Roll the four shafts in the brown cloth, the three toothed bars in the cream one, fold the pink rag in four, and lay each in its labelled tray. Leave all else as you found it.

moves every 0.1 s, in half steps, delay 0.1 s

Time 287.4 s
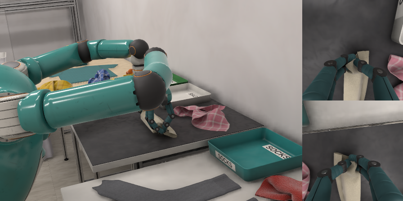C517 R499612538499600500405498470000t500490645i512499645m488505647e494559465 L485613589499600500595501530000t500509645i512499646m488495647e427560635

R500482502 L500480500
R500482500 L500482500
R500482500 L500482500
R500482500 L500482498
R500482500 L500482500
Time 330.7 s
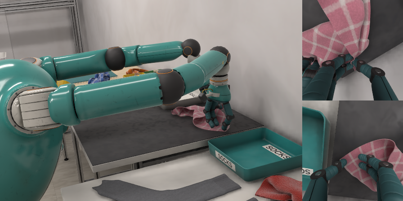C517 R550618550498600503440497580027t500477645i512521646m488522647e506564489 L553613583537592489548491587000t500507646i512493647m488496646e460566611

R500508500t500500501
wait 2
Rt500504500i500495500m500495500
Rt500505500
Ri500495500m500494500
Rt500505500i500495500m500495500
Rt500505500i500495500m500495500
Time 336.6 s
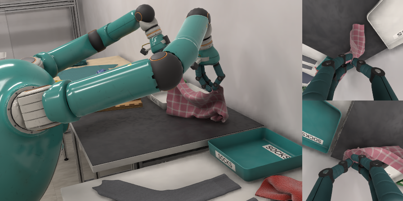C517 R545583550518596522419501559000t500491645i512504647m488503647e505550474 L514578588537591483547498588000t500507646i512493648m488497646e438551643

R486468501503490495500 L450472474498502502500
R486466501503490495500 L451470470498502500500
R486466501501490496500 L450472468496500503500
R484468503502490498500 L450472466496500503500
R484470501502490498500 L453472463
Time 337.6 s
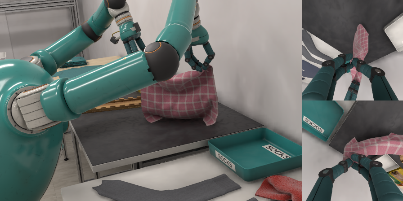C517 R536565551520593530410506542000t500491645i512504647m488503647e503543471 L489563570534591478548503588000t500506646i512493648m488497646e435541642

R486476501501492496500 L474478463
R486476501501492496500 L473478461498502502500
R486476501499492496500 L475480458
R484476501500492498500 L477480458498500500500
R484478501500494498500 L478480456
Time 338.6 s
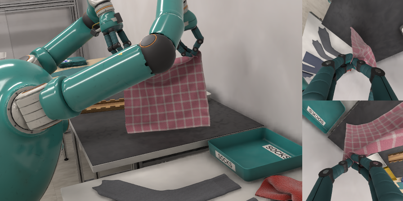C517 R528553552522592533405513528000t500491645i512504647m488503647e501538471 L476552547533591475548506588000t500506646i512493648m488497646e441529628

R484482501501494496500 L489484447498500500500
R484486501500494498500 L493488448496500501500
R490490500 L497492468
hold
L500500500500500498500
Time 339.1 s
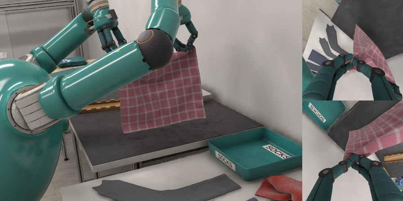C517 R524549552523591535404515523000t500491645i512504647m488503647e500536470 L474549534532591473549508587000t500506646i512493648m488497646e444525618

hold
hold
hold
hold
hold
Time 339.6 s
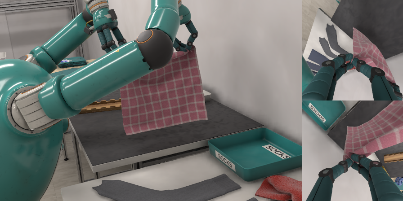C517 R524549552523591535404515523000t500491645i512504647m488503647e500536470 L474549534533590473549508587000t500506646i512493648m488497646e444525618

hold
hold
hold
hold
hold
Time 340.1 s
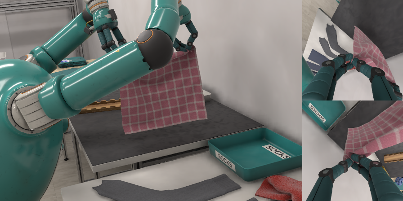C517 R524549552523591535404515523000t500491645i512504647m488503647e500536470 L474549534533590473549508587000t500506646i512493648m488497646e444525618

hold
hold
hold
hold
hold
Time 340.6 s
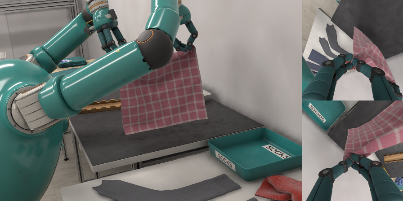C517 R524549552523591535404515523000t500491645i512504647m488503647e500536470 L474549534533590473549508587000t500506646i512493648m488497646e444525618

hold
hold
hold
hold
hold
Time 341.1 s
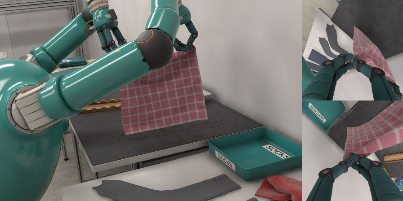C517 R524549552523591535404515523000t500491645i512504647m488503647e500536470 L474549534533590473549508587000t500506646i512493648m488497646e444525618

hold
hold
hold
hold
hold
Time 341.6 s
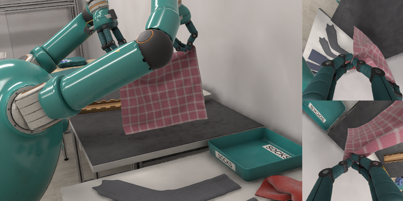C517 R524549552523591535404515523000t500491645i512504647m488503647e500536470 L474549534533590473549508587000t500506646i512493648m488497646e444525618

hold
hold
hold
hold
hold
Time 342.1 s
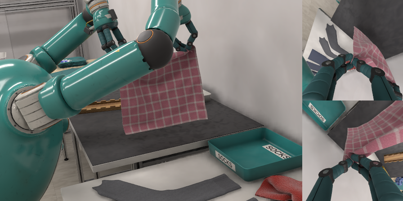C517 R524549552523591535404515523000t500491645i512504647m488503647e500536470 L474549534533590473549508587000t500506646i512493648m488497646e444525618

hold
R501502504 L496502501502500502500
R502504508 L495504503
R502508510498500500500 L493508506502500502500
R502508510 L491510508
R500508510498500500500 L491510508502500502500
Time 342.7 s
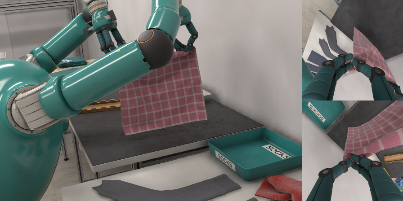C517 R525550554523591534404515523000t500491645i512504647m488503647e500536471 L473550535532591475549507587000t500506646i512493648m488497646e444525618

R499508513 L491510508503500504500
R499510513498498500500 L492510510
R499512515 L490512512
R497512517496500501500 L491512514500500502500
R496514519496500503500 L491514516503500504500
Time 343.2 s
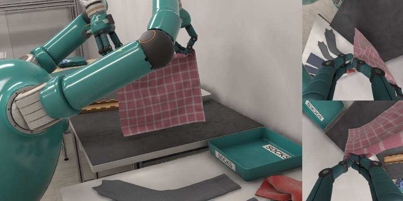C517 R524553557522592533404515522000t500491645i512504647m488503647e501537474 L470553538531592476548507587000t500506646i512493648m488497646e444526621

R494514522496500503500 L490514519503500504500
R492516522 L488516521503500504500
R491518524498500500500 L488518523
R491520526496500503500 L487520525503500504500
R492520528496500503500 L487520527
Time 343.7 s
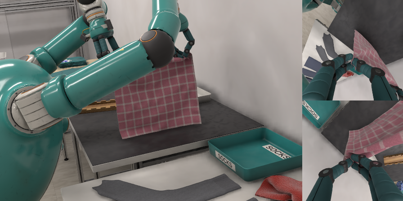C517 R522557563520593530403514522000t500491645i512504647m488503647e501537480 L467558543529593478548506587000t500506646i512493648m488497646e442529625

R490522529496500503500 L487520527
R490522529496500503500 L489520527501500504500e487508523
R491522526496500501500 L489522525503500504500
R491524526496500501500 L489524527503500504500
R490526529496500503500 L489524527503500504500
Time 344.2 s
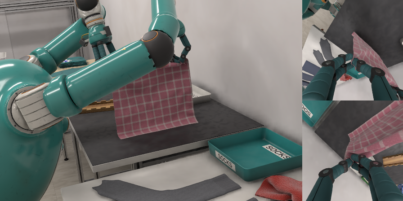C517 R520563570518595526403513521000t500492645i512504647m488503647e501539488 L464563550526594480548506587000t500507646i512493648m488497646e439532632

R490526529496500503500 L489524527503502504500
R490526529496500503500e495500526 L487526527503502504500
R490528529496500503500e495502526 L488528529503500504500
R490526529 L488528529503500504500
R490528529496500501500 L489526527503500504500
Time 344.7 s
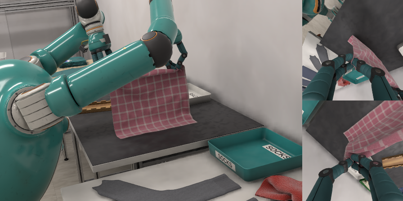C517 R517570578515596523403510521000t500492645i512504647m488503647e500540495 L461570558524595482548505587000t500506646i512493648m488497646e436537639

R490528529496500503500 L491526526503500504500
R489528527496500503500 L489528527503500504500
R491528526496500503500 L489528527503500504500
R491528526496500503500 L489526525503500504500
R491526526496500503500 L491526524503500505500
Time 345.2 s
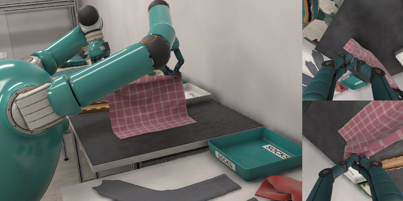C517 R514578585513597520403509521000t500491645i512504647m488503647e499543503 L458578565521596484548504587000t500506646i512493648m488497646e432541645

R491526524496500501500 L491526524503500505500
R489526525494500501500 L491528524503500504500e479508519
R491528524495500503500 L491528524503500504500e477506519
R491528524496500503500 L491526524503500505500e483510516
R491528524496500503500 L491526524505500505500e487514515
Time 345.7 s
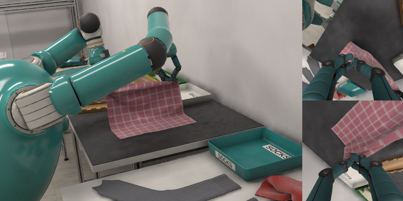C517 R511585592510598515402507520000t500491645i512504647m488503647e497546511 L456585572517598486548504588000t500506646i512493648m488497646e427545650

R491528524496500503500 L490526522505500503500e487516515
R493528524496500503500 L490528522503500504500
R492526522496500503500 L492526522503500504500
R495516513 L495516513
hold
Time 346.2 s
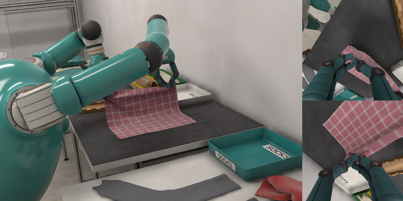C517 R509592598508599512402505520000t500491645i512504647m488503647e494550519 L453592578514598489548503588000t500506646i512493648m488497646e424549654

hold
hold
hold
R503500495 L504500491501502504500
R506498489 L508500482504506507500
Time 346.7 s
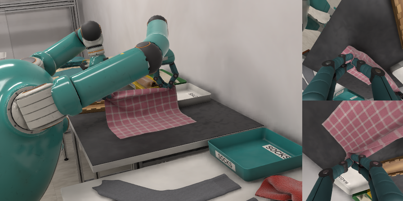C517 R509592598508599512402505520000t500491645i512504647m488503647e494550519 L453592578513599490548503588000t500506646i512493648m488497646e423549654

R507498484500500502500 L512502479506508507500
R507498484 L512502479506508507500
R509500484502500502500 L512502479504508507500
R508500482503500504500 L512502477504508507500
R508502482 L510502480504508507500
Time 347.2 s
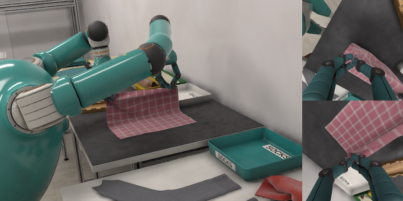C517 R511592594507599513402504520000t500491645i512504647m488503647e496551516 L456593573506600493554503584000t500506646i512493648m488497646e432549648

R508502482 L510504480505510505500
R508504482502498502500 L510508480507510505500
R510508480 L512510477507510503500
R512514477505500503500 L512512477507510503500
R512516477 L512514477507512503500
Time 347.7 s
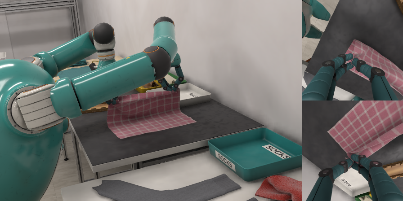C517 R513594589505599515402502520000t500491645i512504647m488503647e499552510 L459595567501600498561501579000t500506646i512493648m488497646e441550640

R510516478502500502500e512508471 L512516477507512503500
R510518480502500502500e510506471 L510516480507510503500
R510518480505500503500 L508516482507510505500
R508518480 L508518482507510505500
R508516482505498503500 L510518480507510505500
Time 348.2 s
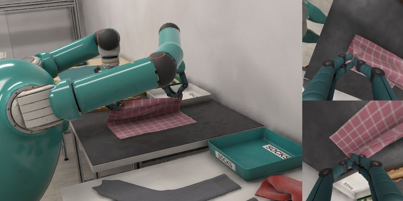C517 R516598583503598518402499520000t500491645i512504647m488503647e503555501 L462599562497600505569499572000t500506646i512493648m488497646e448551632

R508516482505498505500 L508518482507510503500
R508518482 L508518482507512503500
R507518484503500504500 L508518482507512505500e517502472
R507518486505500503500 L507518484505510505500e512492471
R507518486505500503500 L505516487505508503500e508490480
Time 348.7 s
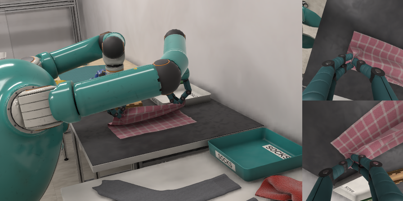C517 R518603578499598521402495519000t500491645i512504647m488503647e505559495 L464604557494599512576497565000t500506646i512493648m488497646e453553624

R505518487503500504500 L505516487505508503500e509492476
R505518487 L505518487505508505500e509492476
R507518486503500504500 L505518487505508505500
R506516489 L506516489505508503500
R504516491503500504500 L506516491505508503500
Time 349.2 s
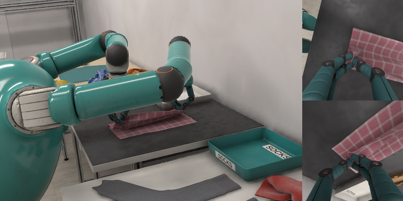C517 R519608575496597524402492519000t500491645i512504647m488503647e506563490 L466609553491598517581497559000t500506646i512493648m488497646e456551618

R505516493 L504514491505508505500
R505514493 L502514491505506503500
R502512491502500500500 L503514493502504502500
R503512493 L503512493502504502500
R503512495502500502500 L503510493
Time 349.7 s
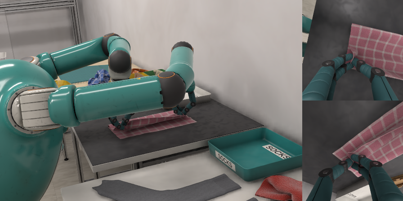C517 R520612573496596526402490519000t500491645i512504647m488503647e507566487 L467613551489597521584497554000t500506646i512493648m488497646e458553613

R501510496 L501510496502502502500
R501508496 L501510496503502504500
hold
L500500500500502500500
R500500500
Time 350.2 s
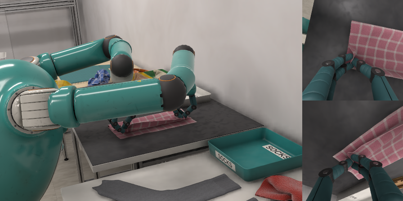C517 R521614572495596527402489519000t500491645i512504647m488503647e507567485 L467615550488597523585498552000t500506646i512493648m488497646e459555610

L500500500
hold
Rt500515493 Lm500511495
R500504500t500506496i500497497m500497497 L500504500t500493495i500506496m500502497
R500508500t500490500i500514500m500514500 L500508500t500511499i500489499m500486500
R500508500t500479500i500525500m500522500 L500508500t500523500i500478499m500475500
R500506500t500477501i500525501m500525501 L500506500t500526501i500477500m500474501
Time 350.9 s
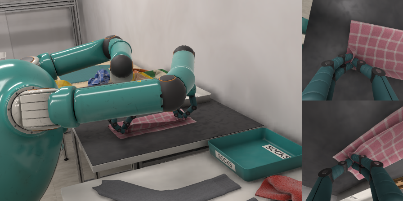C517 R521614572495596527402489519000t500490644i512506646m488505646e507568485 L467615550488597523585498552000t500507644i512492646m488494646e459555610

Rt500486500i500516500 Lt500516500i500485500m500484500
L500500498t500506500
R502500500t500499500i500502500m500503500
R502498498 L502498498
hold
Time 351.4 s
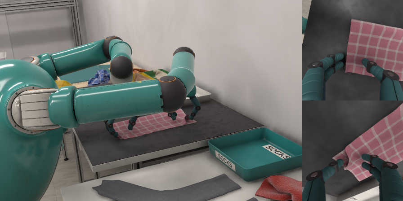C517 R521615572495596527402490519043t500469645i512530646m488530647e507568485 L467616550488597523585498552044t500531645i512470646m488470646e460556610

R500496498 L500496498
R500492498498496498500 L500490500
R501486496495494497500 L500484500498500498500
R499480496495494497500e499480504 L502478502496500499500
R499474496495494497500e499476504 L502474502494502499500
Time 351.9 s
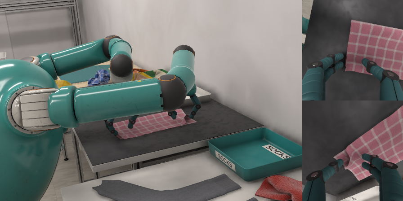C517 R521613571495597525402491517044t500469645i512530647m488530647e507567485 L467614550489597523585498552044t500531645i512470646m488470646e459555610

R499474494493494497500 L502474502496502499500e491472508
R498476492493492497500 L501476504495502497500e488462511
R494480491495488497500 L502478512493502497500e484466522
R489488488493484497500 L506486527491504498500e482486539
R483486485493480495500 L509486545491506498500e475494556
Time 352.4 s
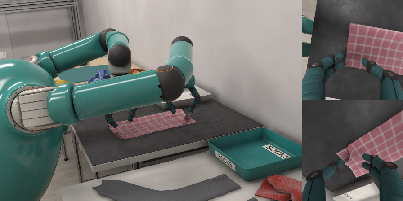C517 R520607569496598520401494510044t500469645i512530647m488530647e507561486 L468608551491598518586499551044t500531645i512470646m488470646e457548614

R475488481493480495500 L512488559491504496500e469500566
R473488479495480495500 L514490568491504496500e462502571
R471490480495480495500 L517490572493504497500
R471492480493482497500 L520492565493504497500
R472496481493482497500 L522496555491506498500
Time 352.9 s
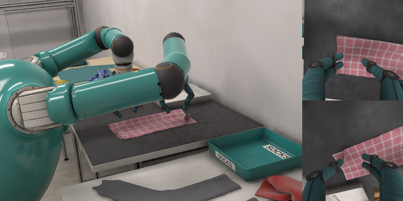C517 R514604564498599514400499491044t500469645i512530647m488530647e507559483 L471604567495599510588500547044t500531645i512470646m488470646e448548631

R472498483493482497500 L524500544493506497500
R473502487492482500500 L526502535496504499500
R473504487492484502500 L527504531496504501500
R473506487492484502500 L529506529494504501500
R473508487492484500500 L530508526494504499500
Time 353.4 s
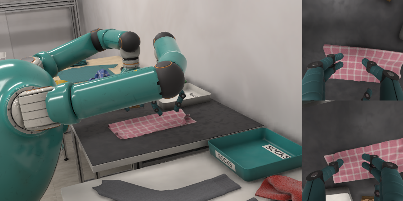C517 R506604559497600507403499476044t500469645i512530647m488530647e506558483 L478604578497600504590501543044t500531645i512470646m488470646e441551640

R471510490492486500500 L534510524496504499500
R472514492492486500500 L535514519496504501500
R474514491494486501500 L533516513496504501500
R482510494496490501500 L522510508
hold
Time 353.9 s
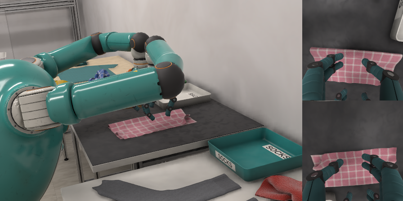C517 R499607556497600500407497462044t500469645i512530647m488530647e506559484 L486607584496600499592504539044t500531645i512470646m488470646e441555642

R500500500 L500500500500500498500
hold
hold
R501506504 L500506498e498494500
R500514508 L497514496
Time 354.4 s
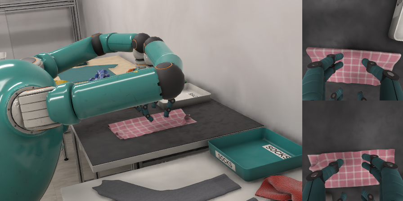C517 R498607556497600499408497461044t500469645i512530647m488530647e507559484 L487608585497600499592503539044t500531645i512470646m488470646e441556642

R500524510 L497522496
R500528508 L500530498
R499530506500498500500 L500530498498498500500
R499528504 L500528498
R498522502 L500522498500500500500
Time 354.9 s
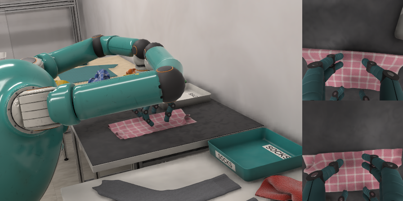C517 R498613558497600499408497461044t500469645i512530647m488530647e507562486 L487614584497600498592504540044t500531645i512470646m488470646e441558642

R500514500 L500516500
hold
R500502500
L500500500
hold
hold
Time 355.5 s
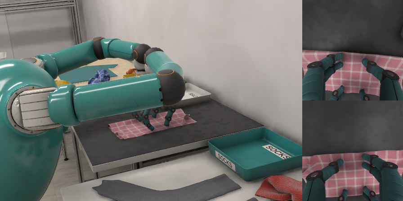C517 R498617558497600499408497460044t500469645i512530647m488530647e507564486 L487617584497600499592504540044t500531645i512470646m488470646e441560642

R500504500 L500502500
R500506500 L500506500
R500506500 L500508500
R500506500 L500508500
R500508500 L500508498
R500508498
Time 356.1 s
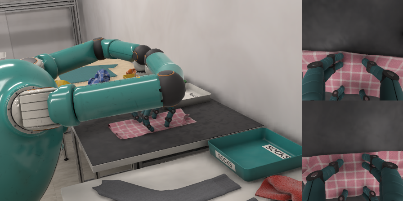C517 R498618558497600499408497460043t500469645i512530647m488530647e507565486 L487619584497600499592503540044t500531645i512470646m488470646e441560642

L500508500
R500508500
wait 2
Rt500505500i500495500m500495500 Lt500496500i500505500m500504500
R500506500
Rm500495500 Lm500504500
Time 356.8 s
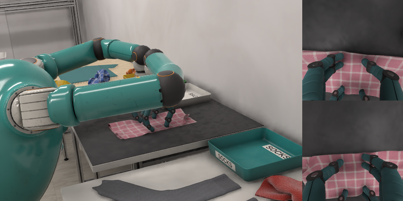C517 R498618558498600499408497460040t500471645i512528646m488528647e507565486 L487619584498600499592503540041t500530645i512472646m488471646e441560642

Rt500504500i500495500m500495500 L498506500t500496500i500504500m500504500
Rt500504500i500495500m500495500 Li500504500m500504500
Rt500504500m500495500 Lt500496500i500504500m500504500
Rt500504500i500496500m500495500 Li500504500m500504500
Rt500504500i500496500m500495500 Lt500497501i500504501m500504501
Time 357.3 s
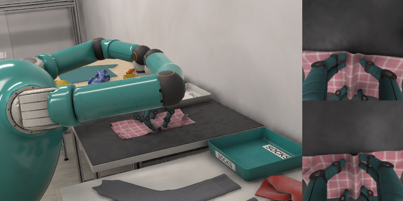C517 R498618558497600499408497460028t500476645i512522646m488521647e507565486 L487619584498600499592503539030t500525645i512478646m488477646e441560643

Rt500504501i500496501m500495500 L500508500t500497501i500504501m500504501
Rt500504501i500496501m500495500 Lt500496500i500505500m500504500
Rt500504500i500496500m500495500 L500508500t500496500i500506500m500505500
Rt500505500i500495500m500495500 Lt500496500i500506500m500505500
Rt500505500i500495500m500495500 Lt500496500i500505500m500505500
